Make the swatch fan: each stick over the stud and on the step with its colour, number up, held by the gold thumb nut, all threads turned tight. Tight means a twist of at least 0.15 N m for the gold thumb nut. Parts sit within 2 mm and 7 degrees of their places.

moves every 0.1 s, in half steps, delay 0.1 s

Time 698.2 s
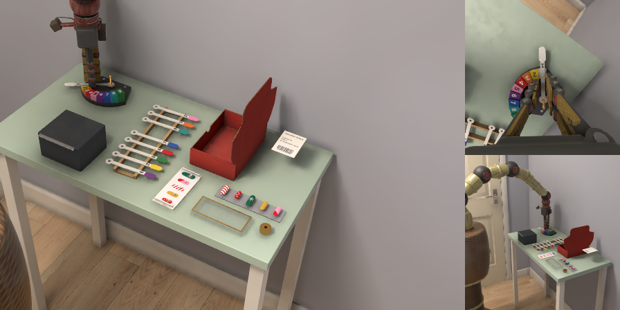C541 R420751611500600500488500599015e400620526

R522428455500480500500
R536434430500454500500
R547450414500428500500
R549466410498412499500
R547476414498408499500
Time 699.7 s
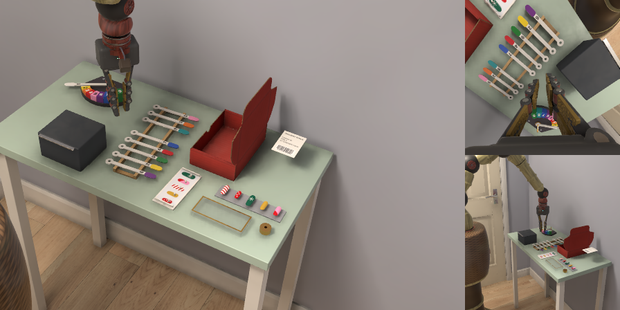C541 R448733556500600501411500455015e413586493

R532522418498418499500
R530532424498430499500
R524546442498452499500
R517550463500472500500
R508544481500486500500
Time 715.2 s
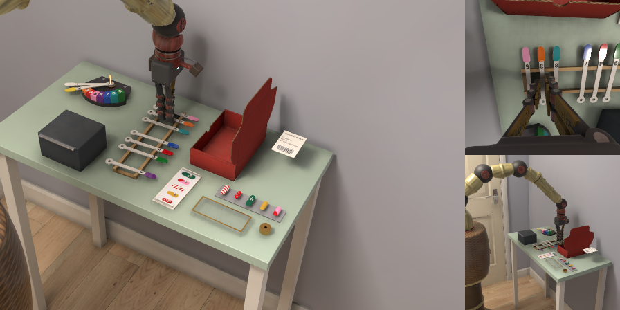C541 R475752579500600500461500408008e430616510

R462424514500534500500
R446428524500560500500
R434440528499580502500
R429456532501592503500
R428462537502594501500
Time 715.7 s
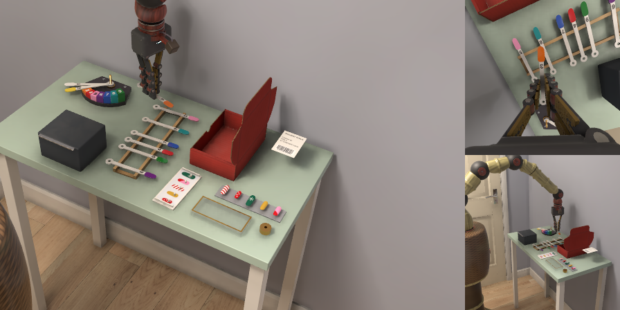C541 R463737584500600500424500435008e422605509

R428468537502594501500
R428472537501594503500
R425480537501594503500
R424488539502594501500
R424496539502594501500
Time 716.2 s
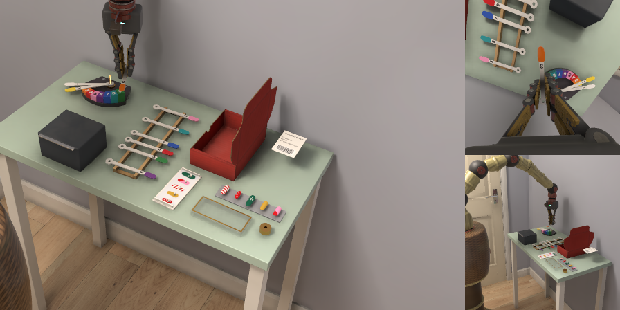C541 R444730594500600500401500512008e411602512

R425504537502592501500
R429516532501584503500
R435526527502574501500
R449538519502556501500
R464544512502536501500
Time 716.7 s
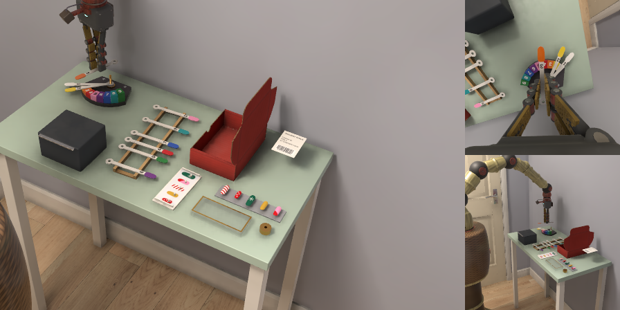C541 R426735604501600500434501575008e402606518

R481540504502518501500
R493528500
R499512497
hold
R501496496500500500500
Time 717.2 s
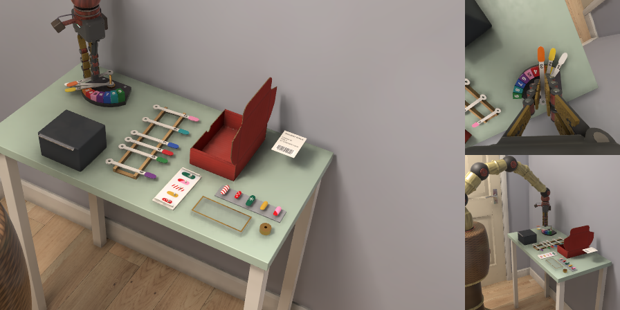C541 R422743605500600500443500582008e400611521

hold
R501498498
R501500498
R501504498
R501504498
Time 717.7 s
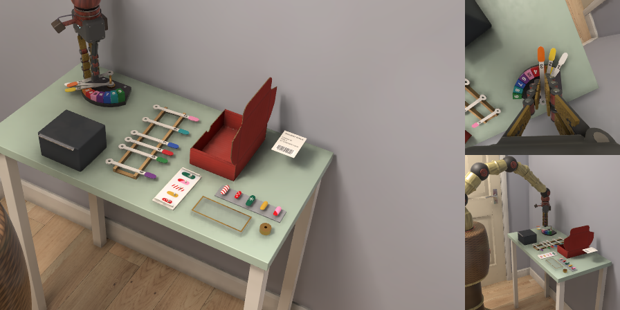C541 R423744605500600500443500582008e400612521

R501502498
R501500498
R501500496
R501500496
R501500496
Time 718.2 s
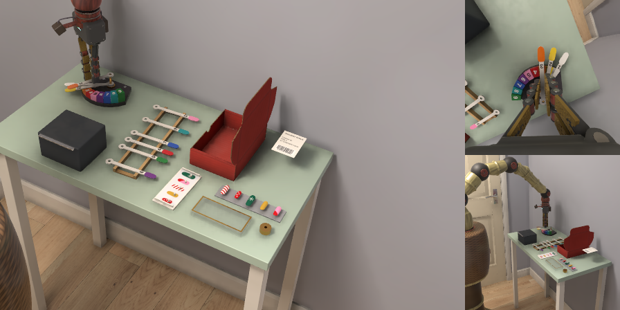C541 R423745605500600500443500582008e400613522

R499502497
R499506497
R501506498
R501506498
R499506497
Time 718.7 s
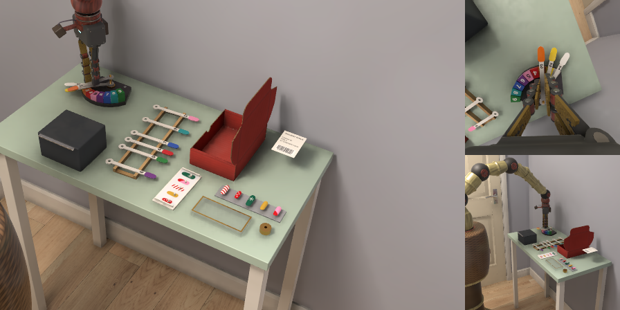C541 R423747605500600500443500582008e401614522

R499506497
R499506497
R502506497
R501506496
R499504497
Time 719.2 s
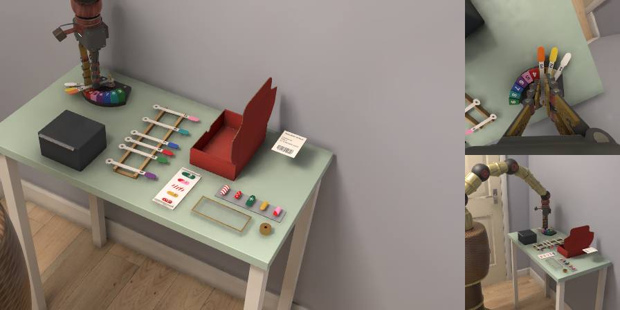C541 R423750605500600500443500582008e401616523

R499500497
hold
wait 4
R502496497
hold
hold
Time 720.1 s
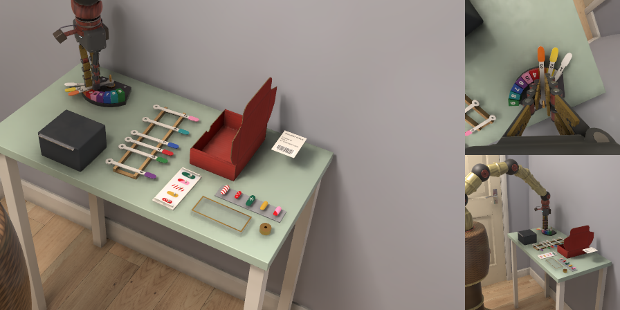C541 R423751605500600500443500582008e401617523

hold
R499496497500500500510
R499496497500500500507
hold
hold
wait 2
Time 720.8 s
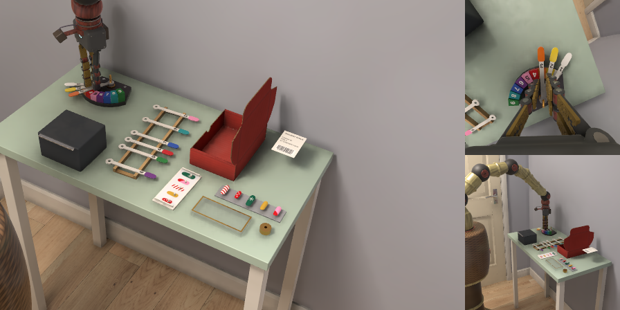C541 R423751605500600500443500582015e401617523

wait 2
R501480496
R502462497
R505432496502494501500
R510416485500484500500
R531404468500462500500
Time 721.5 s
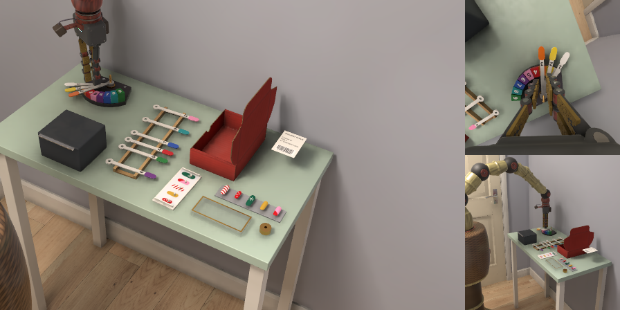C541 R423744605500600500442500581015e401612521

R550410449500438500500
R567422438500420500500
R570436433498412499500
R571456424498410499500
R567476415498410499500
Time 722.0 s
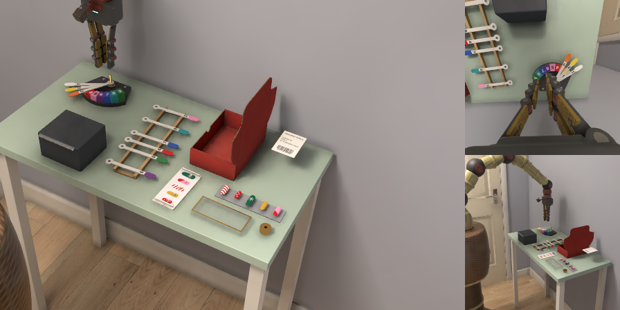C541 R436724593500600501408500540015e405595509

R565494408498410499500
R561504406498410499500
R556518403497410498500
R553528404497410498500
R550538409498410499500
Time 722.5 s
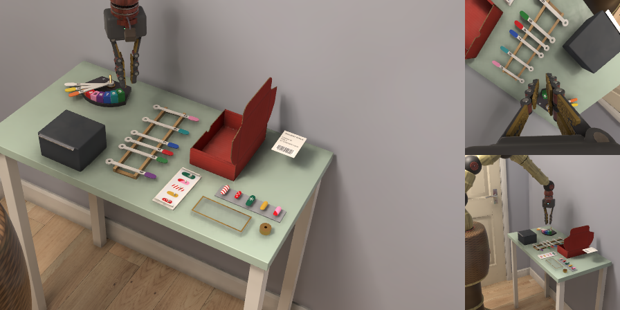C541 R451723571500600501407500463015e413587497

R546546415500412500500
R537560429498424499500
R529568445499440497500
R517570466499462497500
R509562479501478498500
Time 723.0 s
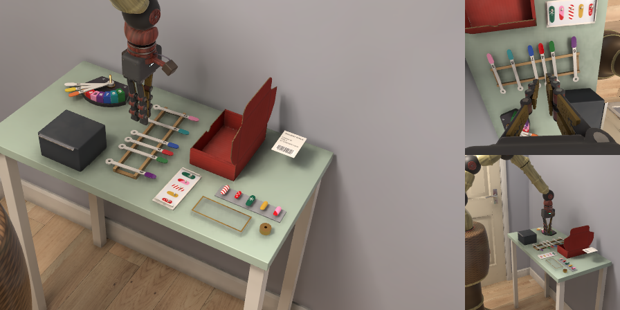C541 R462737552499600500452500412015e421590492

R503544492
R501528496
R501510498500500500500
R499502497
hold
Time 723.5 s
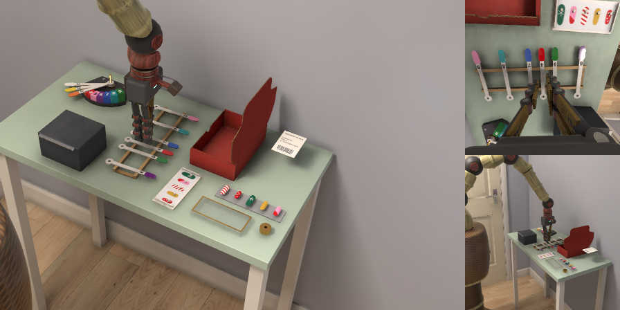C541 R463748550500600500461500408015e424596495

hold
hold
hold
R498498499
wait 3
R500510500
R500524500
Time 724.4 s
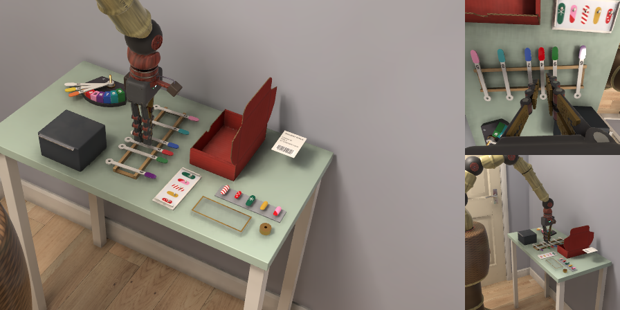C541 R463748550500600500461500408015e424596495

R498530499
R501522498
R499510497
hold
hold
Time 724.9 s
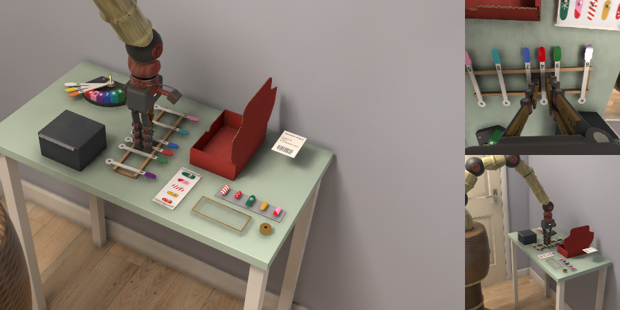C541 R463754550499600500461500408015e426601497

hold
R499498497500500500484
hold
hold
hold
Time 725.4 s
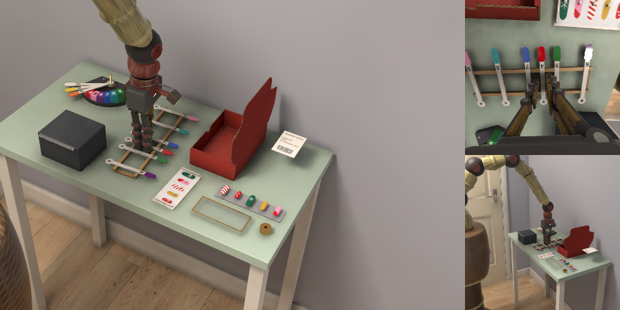C541 R463754550500600500461500408015e426601497

hold
hold
hold
hold
hold
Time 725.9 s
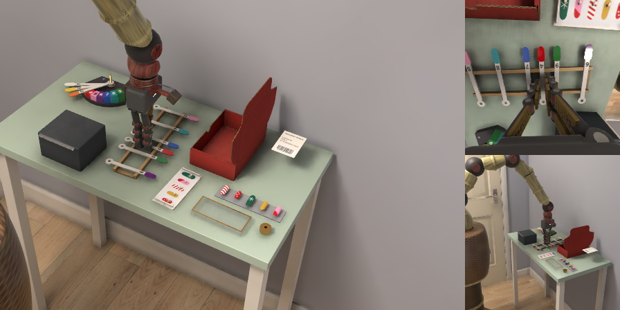C541 R463754550500600500461500408009e426601497

hold
hold
hold
R501480498
R499462502
R488440514501508498500
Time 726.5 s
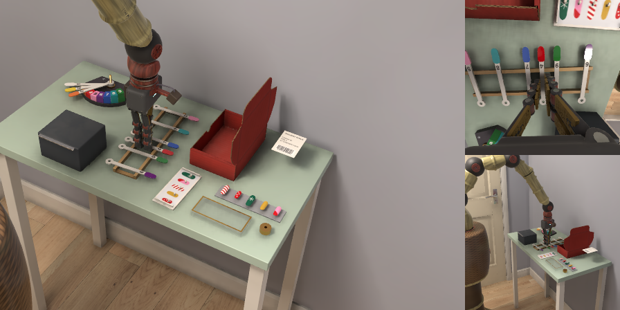C541 R463754550500600500461500408008e425600497

R475430527500522500500
R459426548500548500500
R450436563499570502500
R443450573499584502500
R444458575502588501500
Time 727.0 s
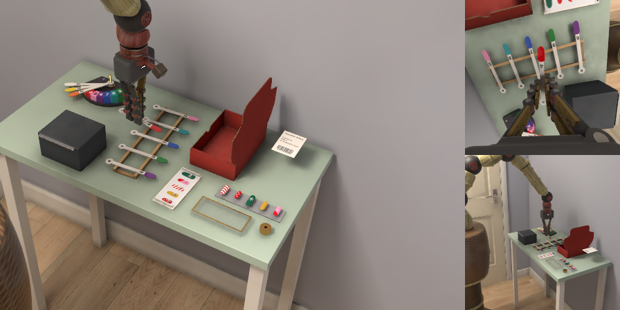C541 R456738559501600500436500424008e417592497

R444466575502590501500
R444472575503590502500
R442480577502588501500
R441490579502588501500
R443498580502588501500
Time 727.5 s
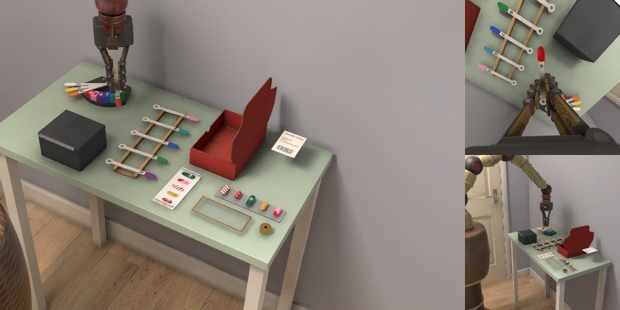C541 R441731579501600499400500491008e408593504

R445508577502586501500
R450520570502576501500
R456532560503564502500
R469542544504544501500
R479544529503526499500
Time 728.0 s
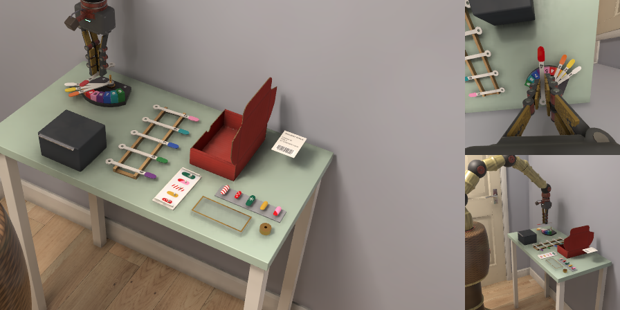C541 R428735599500600499417501556008e402604516

R490536512502512501500
R496526502
hold
R501502496
hold
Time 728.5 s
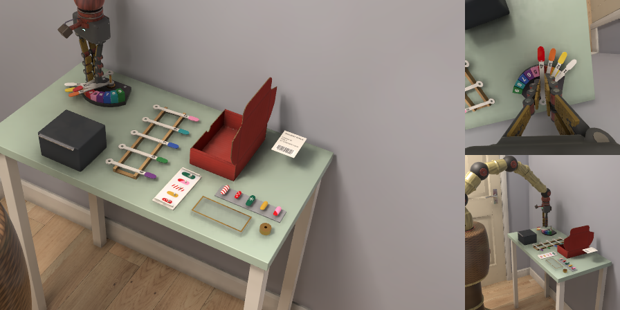C541 R425744603500600500425500566008e402611520

hold
hold
R501498498
R501500498
R501502498
R501502498
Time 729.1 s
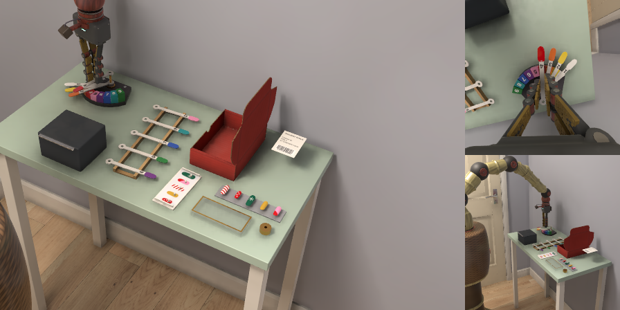C541 R425744603500600500425500566008e402611521

hold
R499500497
R499502497
hold
R499504497
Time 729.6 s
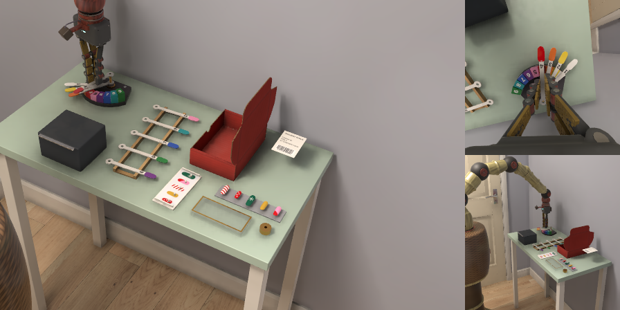C541 R425745603500600500425500566008e402612521

R501504496
R501508496
R501506498
R499506497
R499504497
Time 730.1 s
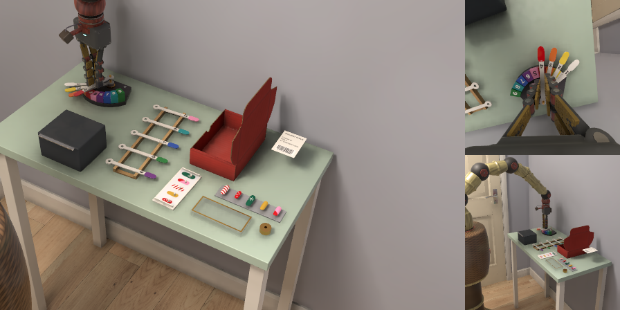C541 R425748603500600500425500566008e402614522

R501506496
R501506496
hold
hold
hold
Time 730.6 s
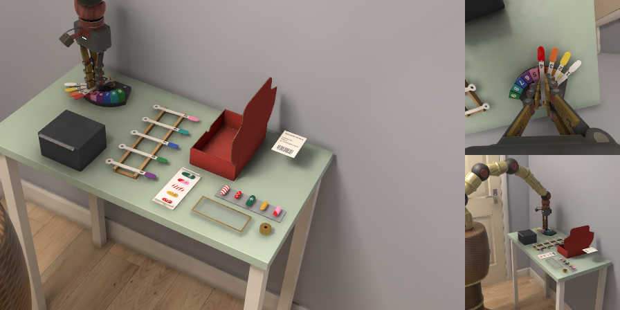C541 R425750603500600500425500566008e402615522

R499496497
hold
R501496498500500500510
R501496498500500500507
hold
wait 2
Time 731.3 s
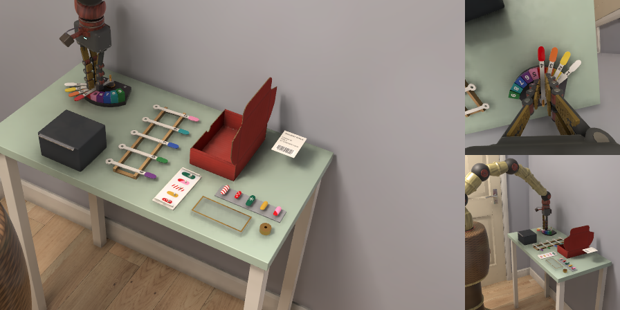C541 R425750603500600500425500566013e402615522

hold
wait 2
R501482496
R503464495
R515440491501492498500
R531428485501478498500
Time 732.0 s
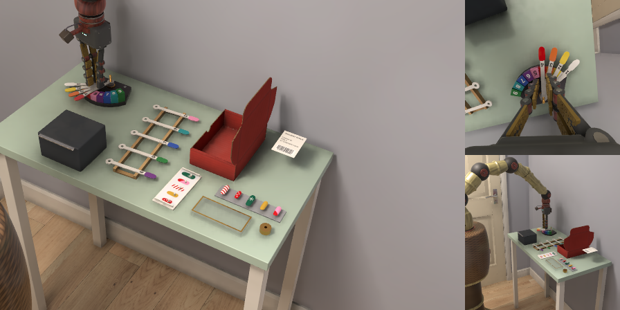C541 R425746603500600500425500566015e402613521

R554432476500452500500
R573446469500430500500
R581464467500418500500
R583474468498414499500
R581482467498412499500
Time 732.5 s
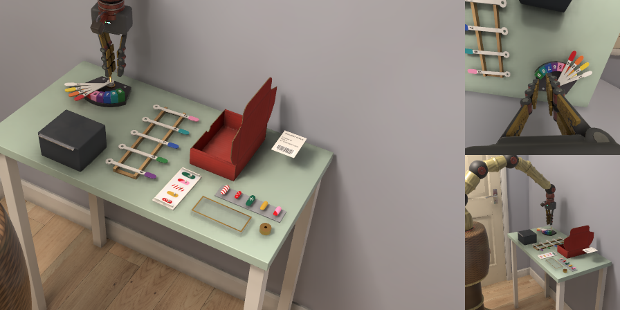C541 R441733597500600501402500520015e408604514

R580486469498412499500
R582494470501412498500
R582504473501412498500
R580516473499412497500
R575526477498416499500
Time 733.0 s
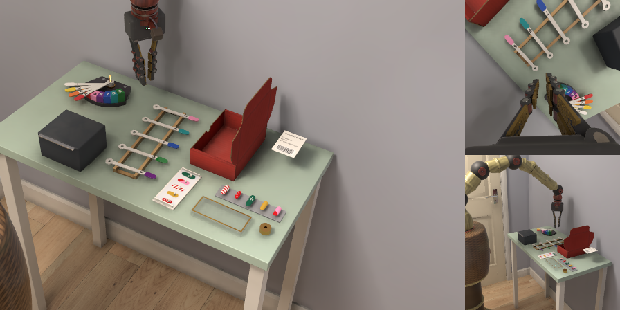C541 R462732590500600501416500446015e419605510

R566536479498424499500
R560540482501434498500
R546544485501452498500
R531544489501472498500
R514538493501488498500
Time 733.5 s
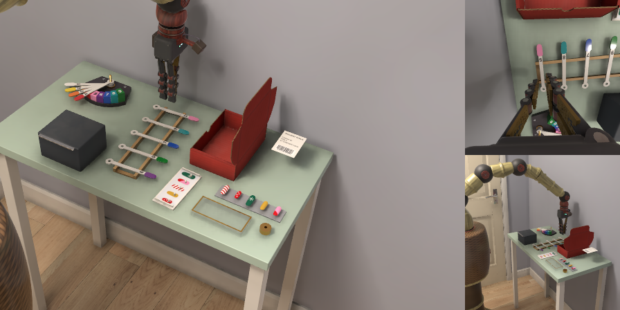C541 R477743586499600500458500409015e428614510

R505526496501496498500
R501510498
R499502497
hold
hold
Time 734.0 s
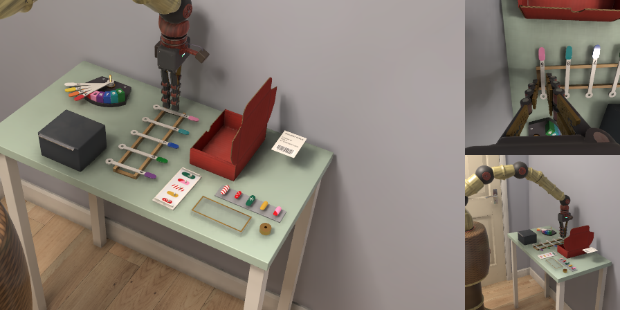C541 R478748586500600500461500408015e430619511

R501510498
R501524498
R499530497
R499522497
R499510497
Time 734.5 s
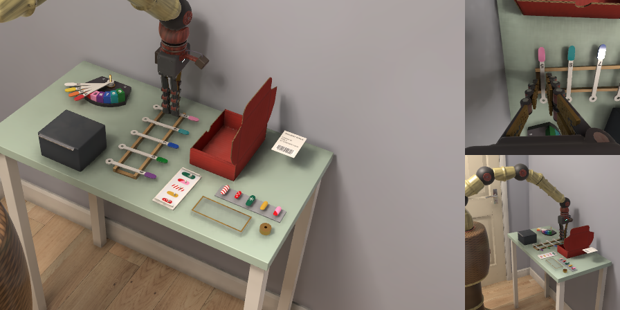C541 R478753586500600500461500408015e431622512

hold
hold
hold
R501498496500500500484
hold
R499496497
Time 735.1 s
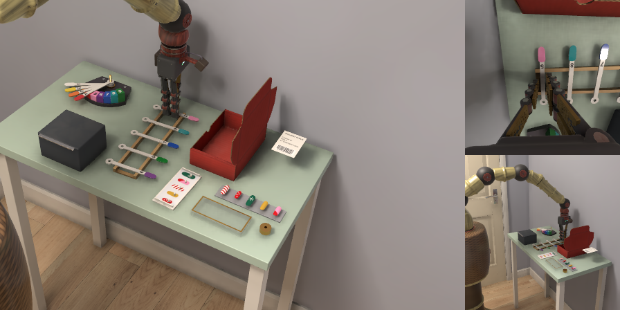C541 R478754586500600500461500408015e431623513

hold
hold
hold
hold
hold
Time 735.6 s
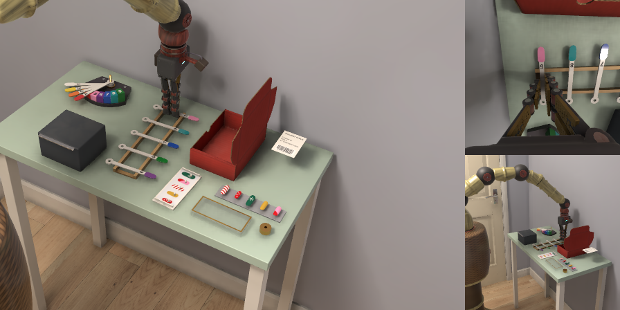C541 R478754586500600500461500408009e431623513

hold
hold
hold
hold
R499480497
R497462498
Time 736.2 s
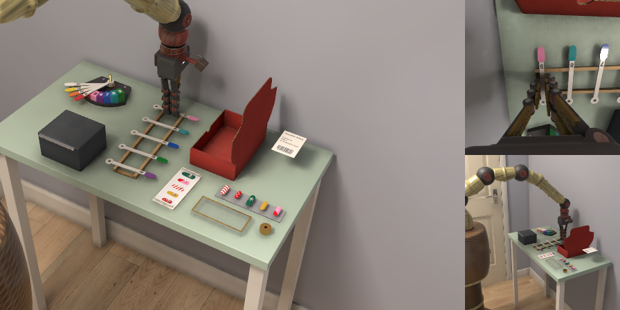C541 R478754586500600500461500408008e431623513

R484438502500512500500
R468426505500526500500
R444424513500552500500
R424434517499574502500
R414448522499586502500
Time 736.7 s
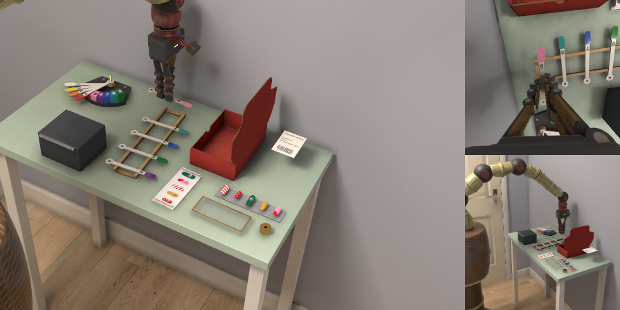C541 R472741587501600501445501417008e426612511

R411460526501588503500
R409470526501590503500
R409478526502590501500
R409488526502588501500
R409500526502586501500
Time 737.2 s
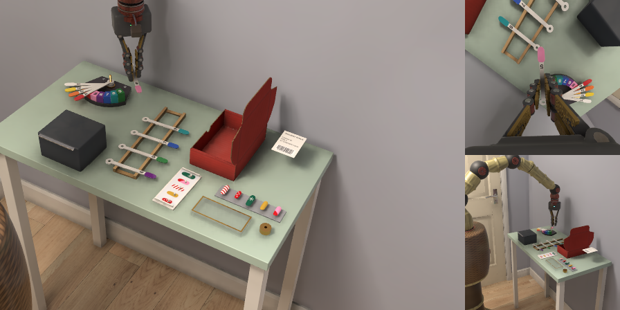C541 R449732594501600500402501479008e413604512

R415514524501578503500
R426528518501568503500
R446540513501548503500
R466542509502530501500
R482538502502514501500
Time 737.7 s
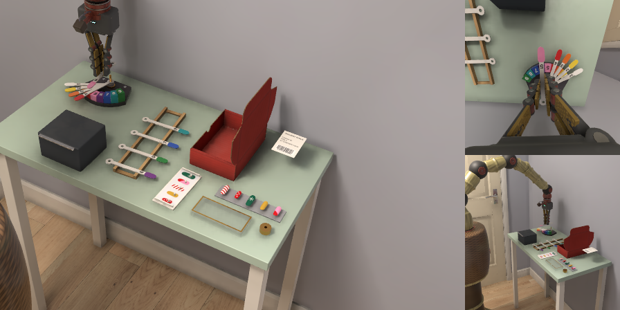C541 R429737600500600499408501540008e403606517

R494526498
R499512497
hold
hold
hold
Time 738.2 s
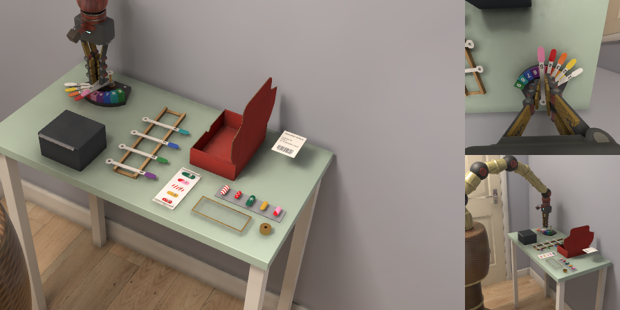C541 R427744601500600500411500546008e403610519

R501498496
R502502497
R501504498
R501504498
R501502498
hold
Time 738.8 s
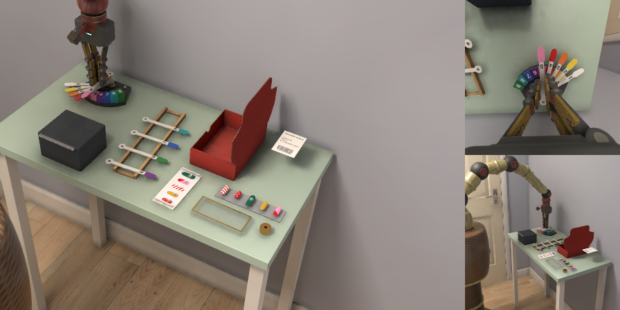C541 R427745601500600500411500546008e403611520

R499500497
R499500497
R499502497
R501504498
R501506496
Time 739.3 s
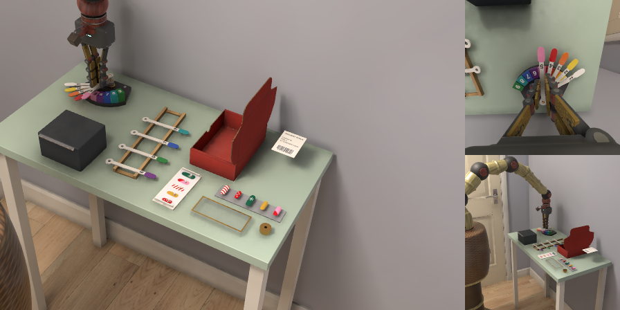C541 R427746601500600500411500546008e403612520

R501506496
R499506497
R501506498
R501506498
hold
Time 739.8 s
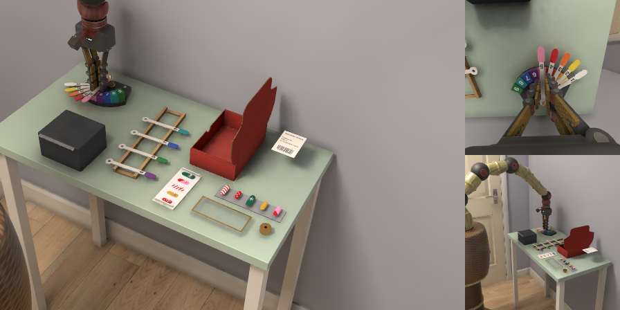C541 R427749601500600500411500546008e403614521

hold
R499496497
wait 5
R499496497500500500510
R499496497500500500507
hold
hold
hold
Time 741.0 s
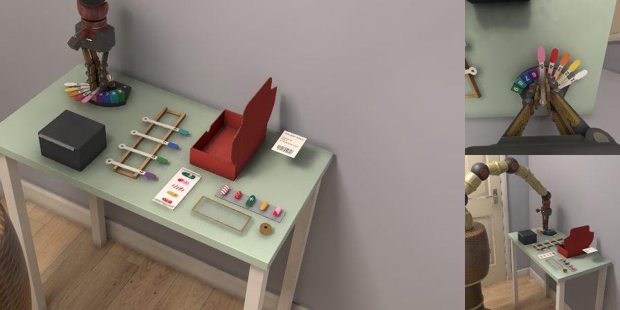C541 R427749601500600500411500546012e403614521

R502498497
hold
hold
hold
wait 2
R501480496
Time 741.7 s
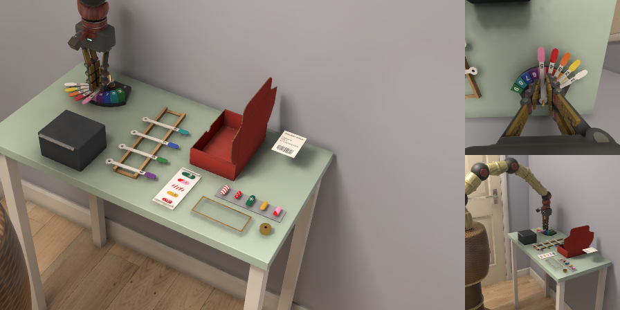C541 R427749601500600500411500546015e403614521

R504460491
R511436472501492498500
R521430442500480500500
R536440409500454500500
R548460383500430500500
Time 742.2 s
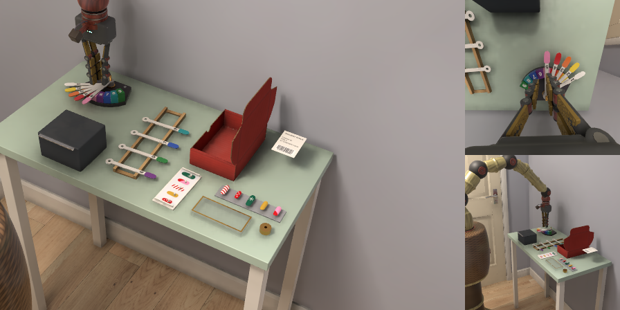C541 R429739596501600500408500540015e403604515

R552476369498412499500
R550480368498406499500
R549482367496404499500
R547486366496402499500
R546500368498402499500
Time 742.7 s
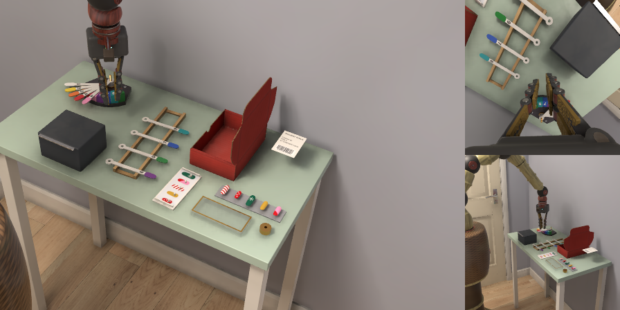C541 R441732565500600501405500469015e409588497

R545518369498406499500
R539534382498418499500
R534544400498434499500
R525552425498456499500
R518552447498476499500
